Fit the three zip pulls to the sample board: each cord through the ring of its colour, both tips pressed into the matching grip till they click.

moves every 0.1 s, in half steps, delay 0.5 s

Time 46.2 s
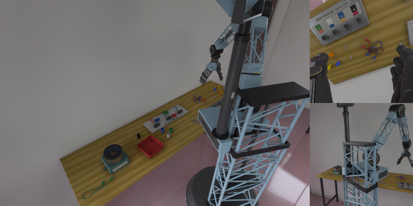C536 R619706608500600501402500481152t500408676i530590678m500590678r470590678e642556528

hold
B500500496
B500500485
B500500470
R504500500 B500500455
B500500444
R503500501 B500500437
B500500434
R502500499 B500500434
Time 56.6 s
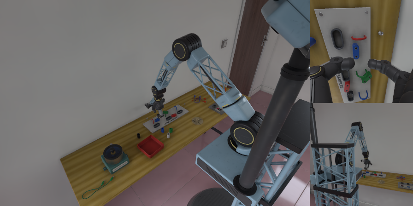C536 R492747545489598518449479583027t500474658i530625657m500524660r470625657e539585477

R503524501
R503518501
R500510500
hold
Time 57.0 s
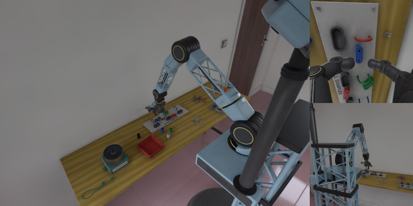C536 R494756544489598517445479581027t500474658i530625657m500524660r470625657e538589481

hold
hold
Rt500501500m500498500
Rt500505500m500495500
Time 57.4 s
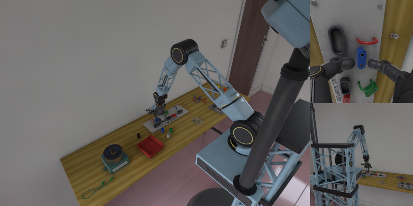C536 R495761544489598517444479580027t500474658i530625657m500524660r470625657e537594484

Rm500495500
Rm500495500
Rt500503500m500495500
Rt500503500m500495500
Rt500503500m500495500
Rt500504500m500499500
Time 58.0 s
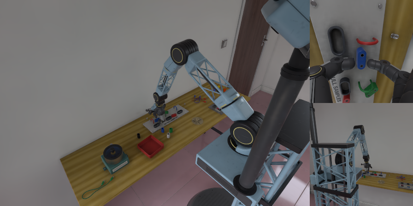C536 R494761544488598517444479580023t500476658i530625657m500521660r470625657e537594485

Rt500500499i500499501m500498499r500499501
Rt500502498i500496504m500495497r500496504
Ri500493506r500493506
Rt500503498m500494497
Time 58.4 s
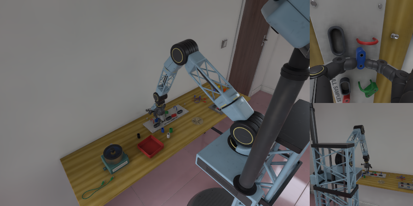C536 R494761544488598517444479580013t500479658i530625657m500516660r470625657e537594485

Ri500495504r500495504
hold
Rr500500499
Ri500501499
R500498500
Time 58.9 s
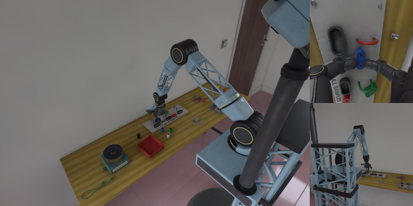C536 R494761544488598517444479580013t500479658i530619662m500515660r470619662e537594485

R500492500
R502482499
R504470502
R510462505
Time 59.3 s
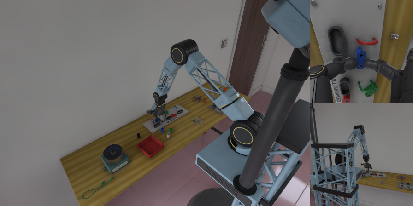C536 R494761544488598517444479580012t500479658i530613666m500515660r470612667e537594485

R529462515
R550466525498498501500
R571476535
R582484542500498500500
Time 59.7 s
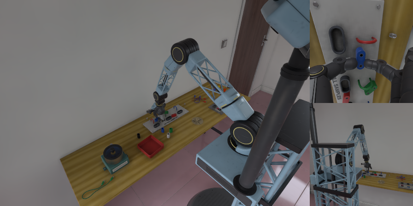C536 R495758544488598517444479580012t500479658i530611668m500515660r470610669e538593484

R585490543500496500500
R585494543
R588498543500496500500
R584502541
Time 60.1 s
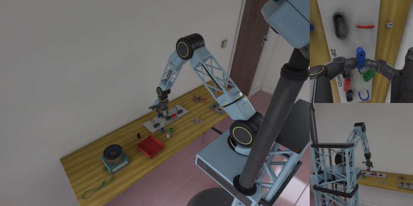C536 R502751548488598517444479580012t500479658i530611668m500515660r470610669e544587484

R580506539500498500500
R576508536498498501500
R571512535500498500500
R560514530500498500500
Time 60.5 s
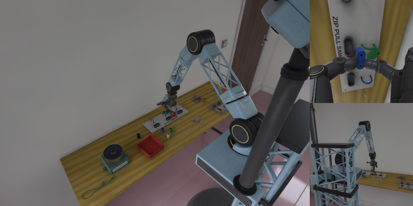C536 R521749558488598517442479579012t500479658i530611668m500515660r470610669e559584491

R542512521
R529508515
R514502507
hold
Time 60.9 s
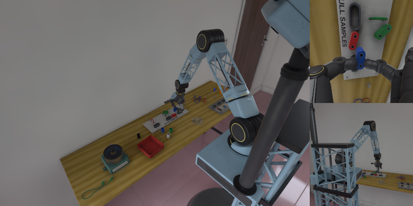C536 R538750566487598516440479578012t500479658i530611668m500515660r470610669e573585499

hold
R500500500
hold
R500502500505500497500
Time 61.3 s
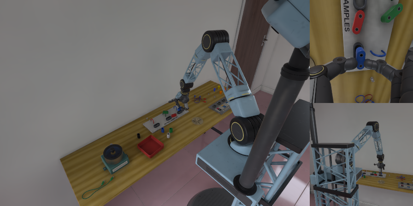C536 R546753571487598516440479577012t500479658i530611668m500515660r470610669e581587503

R499506498509500492500
R496510498514500489500
R497512499517500486500
R499512498517500486500
R499512498514500489500
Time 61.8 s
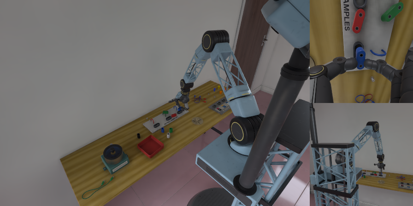C536 R546753571487598516440479577012t500479658i530611668m500515660r470610669e582587503

R499512498508500495500
R499510498
R499508498498500504500
R499508498492500510500
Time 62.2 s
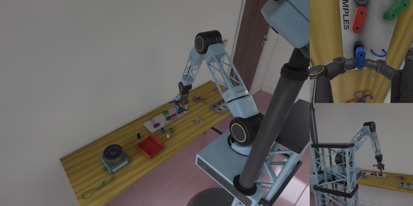C536 R546755571494597525438476575012t500479658i530611668m500515660r470610669e569587499

R503508501490500514500
R505508504486500516500t500504498r500505496
R502508503488500515500i500502498m500493497r500503498
R502510503492500510500t500505498i500501499m500492497r500502499
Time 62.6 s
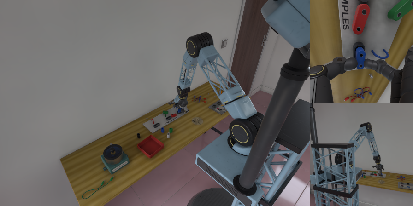C536 R546757571498595532437474573012t500479658i530611668m500515660r470610669e559589496

R501506502i500499500m500492496r500501499
Ri500501500r500499501
hold
R500502500i500502498m500492496r500496503
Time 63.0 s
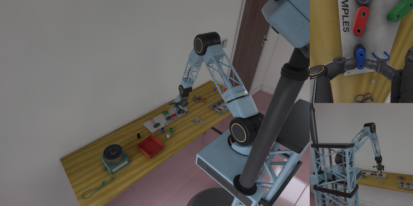C536 R546759571490596525439474575012t500480658i530611668m500515660r470610669e573590503

Ri500499500r500497502
Rt500505497i500496502r500499501
Ri500493504
R499502498
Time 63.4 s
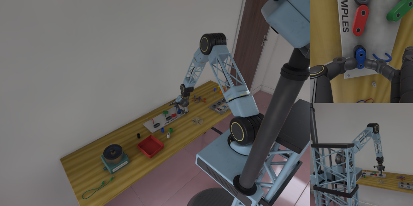C536 R546760571486597522440474576012t500479658i530606672m500515660r470610669e580592506

Ri500494503
hold
hold
Rt500503499m500495498
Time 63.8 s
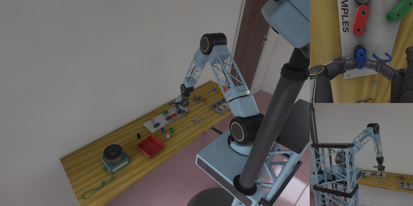C536 R546760571486597522440474576012t500479658i530606671m500515660r470607671e580592506

Rt500501500i500502499m500499500
Rt500499500m500501500
hold
Rt500498500m500502500
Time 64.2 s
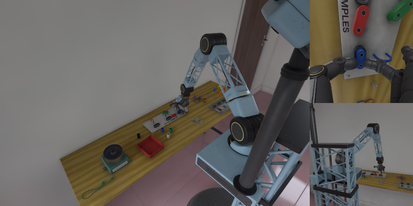C536 R546760571486597522440474576012t500480658i530599675m500515660r470608670e580592506

Rt500497500m500502500
Rt500493501m500505500
Rt500490501i500512493m500508499r500508494
Ri500516490
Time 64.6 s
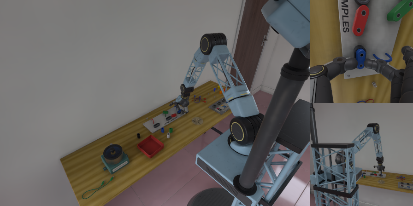C536 R546760571486597522440474576013t500480658i530600674m500515661r470608670e580592506

Rt500492501i500516489r500509494
Rt500499500i500513490m500501500r500510492
Rt500503500i500510492r500509493
hold
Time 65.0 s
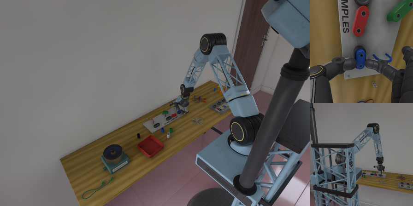C536 R546760571486597522440474576019t500477657i530600674m500519661r470608670e580592506

Rt500504500i500504497
R500494500t500502500r500503497
R500484500
R497474499500492500500r500503497
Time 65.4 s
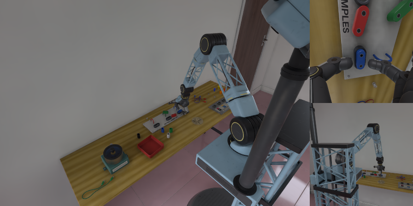C536 R546761571486597522440474576031t500469658i530619662m500524660r470620662e580592506

R491464501500480496500r500504496e522480490
R481466500497460492500e523486495
R471478500496436486500e520502506
R461490499495418484500
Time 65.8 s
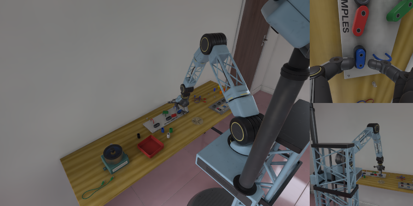C536 R546760571486597522440474576027t500473658i530625657m500524660r470622659e580592506

R457494499495410484500
R457496499494408487500
R457494499492406491500
R458496498491406494500
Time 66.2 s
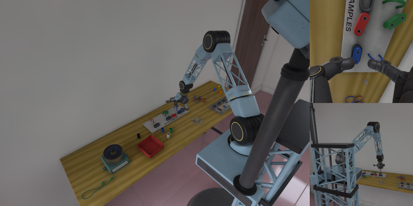C536 R543753570486597518424478561027t500473658i530625657m500524660r470622660e584588504

R458496498491406497500
R457496497490408499500
R458496498489410502500r500503497
R460496500489412505500r500504496
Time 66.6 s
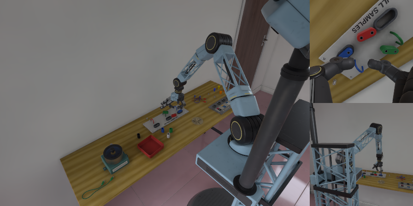C536 R534752570490599505401490500027t500473658i530625657m500524660r470622660e589593509

R461496499488416508500
R466496498489426509500
R475498497491446508500
R484498498496468505500
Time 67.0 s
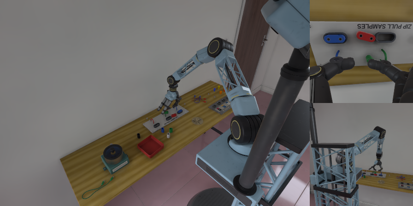C536 R525751569493599492424490436027t500473658i530625657m500524660r470622660e595604516

R492500498499486503500
hold
hold
hold
